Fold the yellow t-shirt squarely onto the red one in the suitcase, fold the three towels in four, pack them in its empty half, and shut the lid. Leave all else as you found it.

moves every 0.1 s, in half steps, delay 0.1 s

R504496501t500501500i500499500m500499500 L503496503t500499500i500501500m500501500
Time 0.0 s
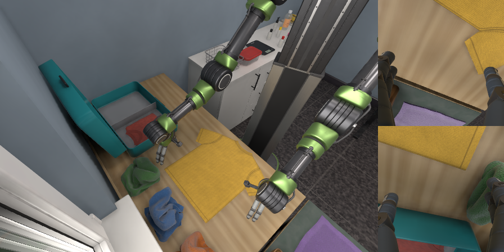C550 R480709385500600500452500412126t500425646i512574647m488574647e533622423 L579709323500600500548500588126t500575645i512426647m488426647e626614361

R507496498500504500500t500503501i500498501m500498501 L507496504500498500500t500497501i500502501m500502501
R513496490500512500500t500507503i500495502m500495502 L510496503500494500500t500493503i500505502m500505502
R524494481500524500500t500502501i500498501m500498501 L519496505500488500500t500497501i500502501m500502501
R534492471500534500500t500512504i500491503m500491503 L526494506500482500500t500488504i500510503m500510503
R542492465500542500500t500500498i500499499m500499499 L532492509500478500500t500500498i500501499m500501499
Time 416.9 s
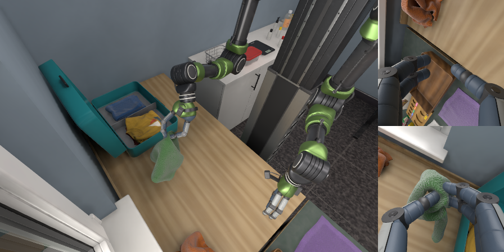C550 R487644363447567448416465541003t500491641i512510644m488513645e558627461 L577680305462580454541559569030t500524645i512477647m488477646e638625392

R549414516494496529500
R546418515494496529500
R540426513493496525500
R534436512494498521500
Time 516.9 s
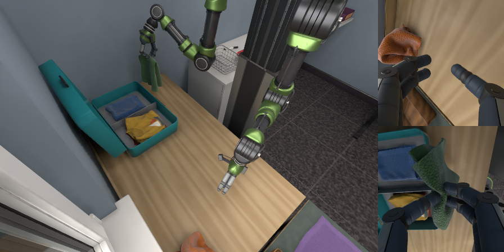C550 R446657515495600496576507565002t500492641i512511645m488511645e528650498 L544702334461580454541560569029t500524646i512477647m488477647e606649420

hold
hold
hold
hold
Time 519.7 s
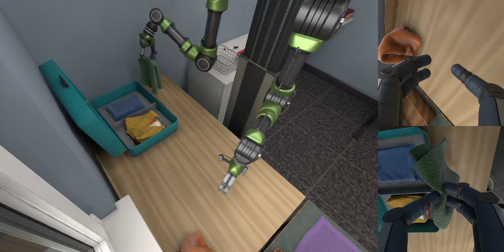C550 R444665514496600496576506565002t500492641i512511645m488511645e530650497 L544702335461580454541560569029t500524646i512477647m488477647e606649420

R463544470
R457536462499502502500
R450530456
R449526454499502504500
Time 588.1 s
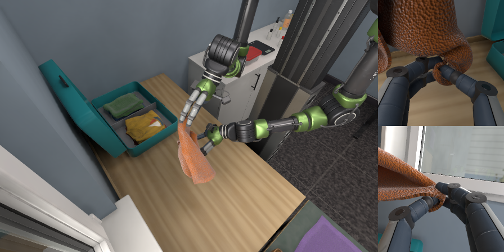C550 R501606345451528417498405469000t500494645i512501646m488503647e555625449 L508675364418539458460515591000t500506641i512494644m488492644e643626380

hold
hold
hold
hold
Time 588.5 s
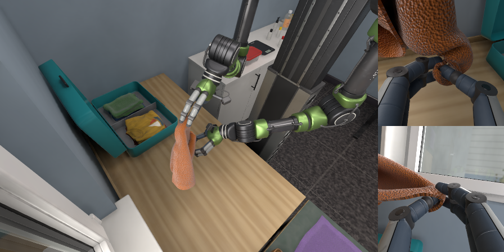C550 R501606345451528417498405469000t500494645i512501646m488503647e555625449 L508675364418539458460515591000t500506641i512494644m488492644e643626380

hold
hold
hold
hold
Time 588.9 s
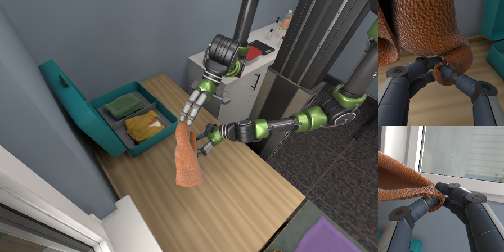C550 R501606345451528417498405469000t500494645i512501646m488503647e555625449 L508675364418539458461515591000t500506641i512494644m488492644e643626380

hold
hold
hold
hold
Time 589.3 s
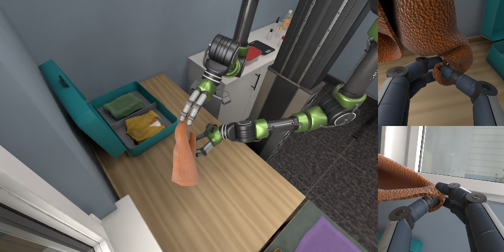C550 R501606345451528417498405469000t500494645i512501646m488503647e555625449 L508675364418539458461515591000t500506641i512494644m488492644e643626380

hold
hold
hold
hold
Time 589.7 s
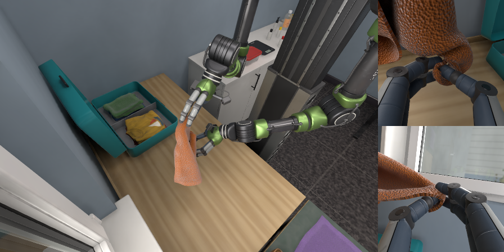C550 R501606345451528417498405469000t500494645i512501646m488503647e555625449 L508675364418539458461515591000t500506641i512494644m488492644e643626380

hold
hold
hold
hold
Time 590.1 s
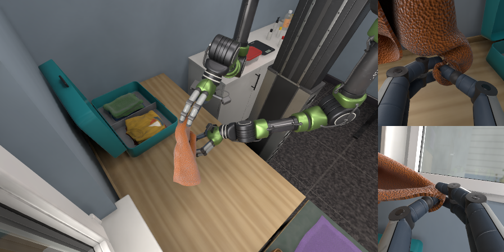C550 R501606345451528417498405469000t500494645i512501646m488503647e555625449 L508675364418539458461515591000t500506641i512494644m488492644e643626380

hold
hold
hold
hold
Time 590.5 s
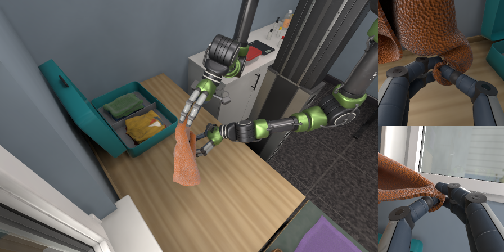C550 R501606345451528417498405469000t500494645i512501646m488503647e555625449 L508675364418539458461515591000t500506641i512494644m488492644e643626380

hold
hold
hold
hold
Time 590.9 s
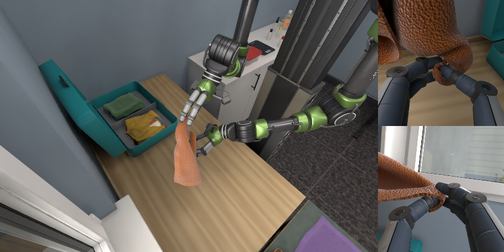C550 R501606345451528417498405469000t500494645i512501646m488503647e555625449 L508675364418539458461515591000t500506641i512494644m488492644e643626380

hold
hold
hold
hold
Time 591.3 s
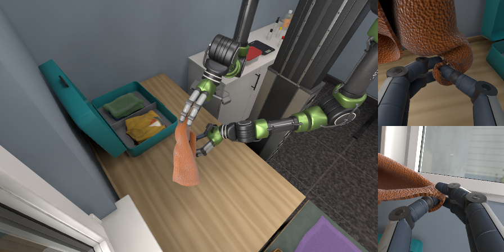C550 R501606345451528417498405469000t500494645i512501646m488503647e555625449 L508675364418539458461515591000t500506641i512494644m488492644e643626380

hold
hold
hold
hold
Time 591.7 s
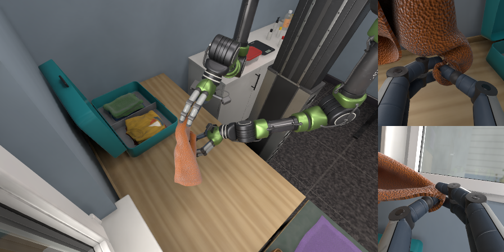C550 R501606345451528417498405469000t500494645i512501646m488503647e555625449 L508675364418539458461515591000t500506641i512494644m488492644e643626380

hold
hold
hold
hold
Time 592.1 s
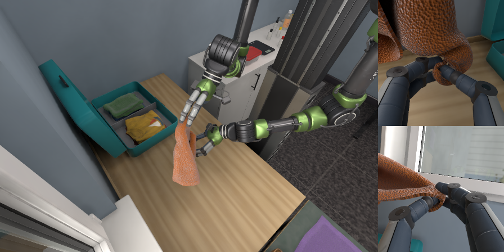C550 R501606345451528417498405469000t500494645i512501646m488503647e555625449 L508675364418539458461515591000t500506641i512494644m488492644e643626380

hold
hold
hold
Lt500478487i500518491m500519491
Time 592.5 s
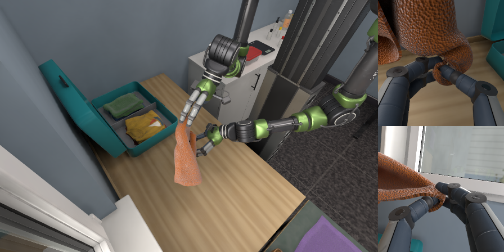C550 R501606345451528417498405469000t500494645i512501646m488503647e555625449 L508675364418539458461515591000t500506641i512494644m488492644e643626380

Lt500479487i500517491
L505502504t500485492i500512494m500514494
L505500504t500500501i500500499m500501500
Lt500510504i500491502m500493503
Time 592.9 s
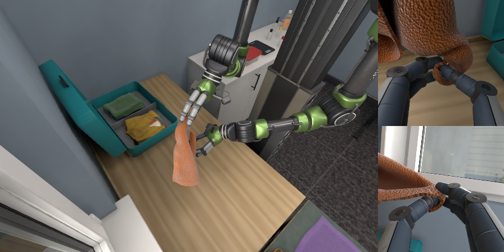C550 R501606345451528417498405469000t500494645i512501646m488503647e555625449 L508675364418539458460515591000t500506641i512493644m488492644e643626380

L504498501t500514505i500489503m500490503
L504498501t500518504i500487502m500488502
R501500502 L502494501t500511502i500493501m500493501
L504492501t500507500i500493500m500493500
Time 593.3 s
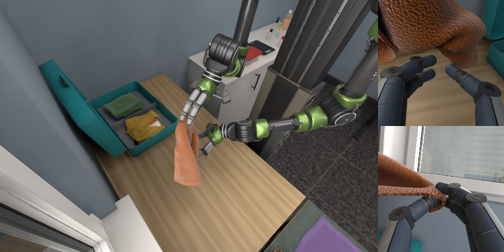C550 R501605345451527417498405470000t500494645i512501646m488503647e555625449 L509675364418539458461515591022t500520646i512481647m488481647e644626380

L508494502t500502500i500497500m500497500
R501500504 L516496503t500505500i500494500m500494500
L524498505t500503500i500496500m500497500
R502500507 L533498507t500507500i500493500m500493500
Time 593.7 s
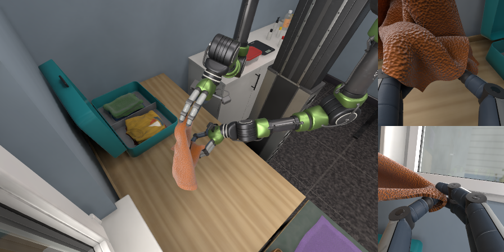C550 R501605345451527417498405470000t500494645i512501646m488503647e555625449 L510674365418539458461515591032t500525646i512476647m488476647e646625380

R504498509 L541500508t500503500i500497500m500497500
R503498518 L554502507502502501500t500507500i500493500m500493500
R504498524 L565504506504504499500t500503500i500497500m500497500
R504500537 L580508502511512499500t500506500i500494500m500494500
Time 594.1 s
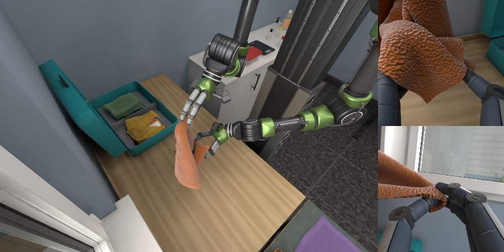C550 R501605346451527417498405470000t500494645i512501646m488503647e556625451 L516674365418540459461515591044t500531646i512470647m488470647e652624381

R506500545 L593510502515516498500t500503500i500497500m500497500
R505498554 L602510500520522497500t500505500i500494500m500494500
R505498556 L604508501521522498500i500497500m500497500
R504498551 L596506500520520497500t500504500i500495500m500496500
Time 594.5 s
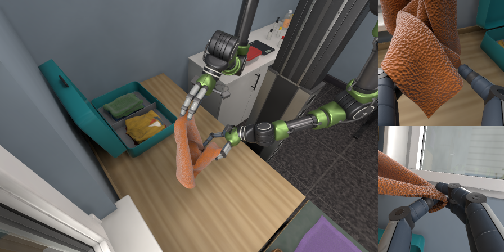C550 R502605353452527417498405470000t500494645i512501646m488503647e558626457 L531676366416544470470508595053t500536646i512466647m488465647e662620389

R504498545 L583506501515516498500i500497500
R504500530 L556504501
R503498518
hold
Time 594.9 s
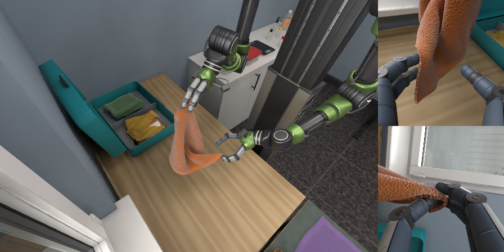C550 R502605360452527417498405470000t500494645i512501646m488503647e560627461 L543677366414547480478500598059t500539646i512462647m488463647e665618399

hold
hold
hold
hold
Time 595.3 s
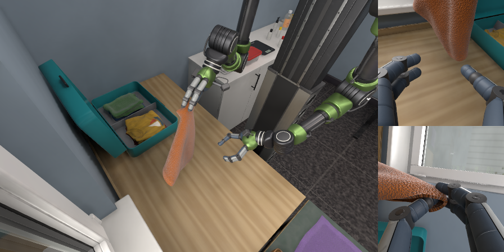C550 R502605360451528417498405470000t500494645i512501646m488503647e560627461 L544677366414547481478500598059t500539646i512462647m488463647e665618399

hold
hold
hold
hold
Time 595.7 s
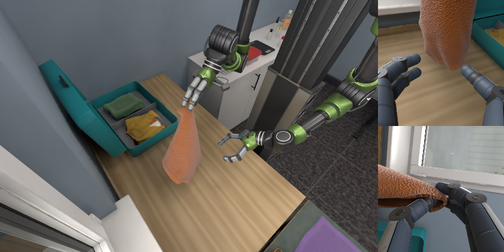C550 R502605360451527417498405470000t500494645i512501646m488503647e560627461 L544677366414547481478500598059t500539646i512462647m488463647e665618399

hold
hold
hold
hold
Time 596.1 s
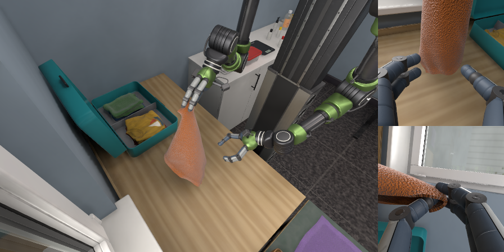C550 R502605360451527417498405470000t500494645i512501646m488503647e560627461 L544677366414547481478500598059t500539646i512462647m488463647e665618399

hold
hold
hold
hold
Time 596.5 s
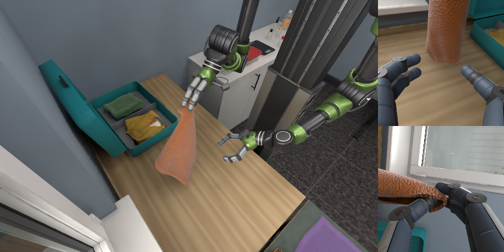C550 R502605360451527417498405470000t500494645i512501646m488503647e560627461 L544677366414547481478500598059t500539646i512462647m488463647e665618399

hold
hold
hold
hold
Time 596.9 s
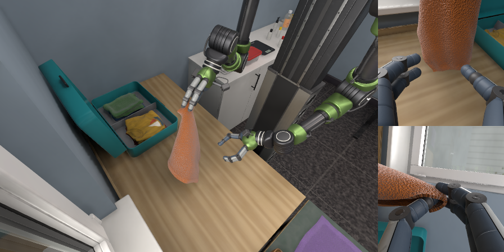C550 R502605360451527417498405470000t500494645i512501646m488503647e560627461 L544677366414547481478500598059t500539646i512462647m488463647e665618399

hold
hold
hold
hold
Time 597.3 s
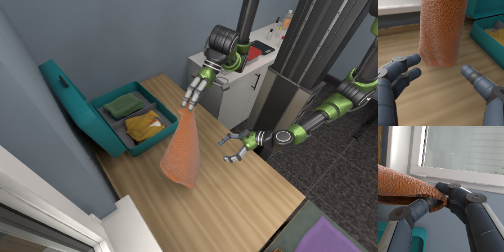C550 R502605360451527417498405470000t500494645i512501646m488503647e560627461 L544677366414547481478500598059t500539646i512462647m488463647e665618399

hold
hold
hold
hold
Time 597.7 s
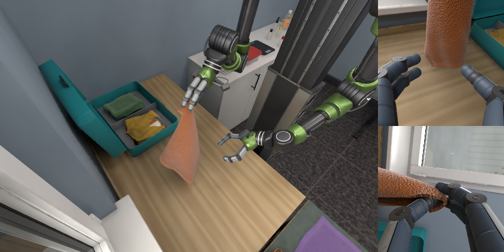C550 R502605360451527417498405470000t500494645i512501646m488503647e560627461 L544677366414547481478500598059t500539646i512462647m488463647e665618399

hold
hold
hold
hold
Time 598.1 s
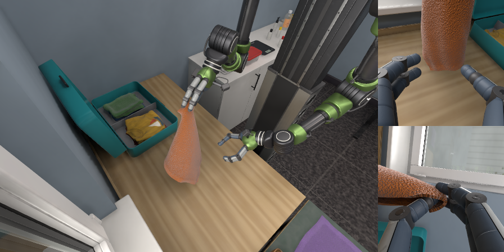C550 R502605360451527417498405470000t500494645i512501646m488503647e560627461 L544677366414547481478500598059t500539646i512462647m488463647e665618399

hold
hold
hold
hold
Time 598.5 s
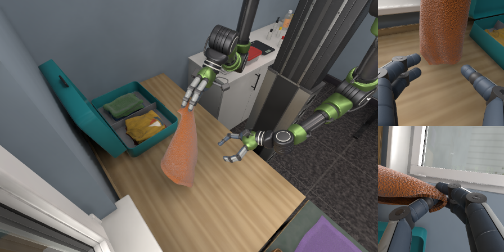C550 R502605360451527417498405470000t500494645i512501646m488503647e560627461 L544677366414547481478500598059t500539646i512462647m488463647e665618399

hold
hold
hold
hold
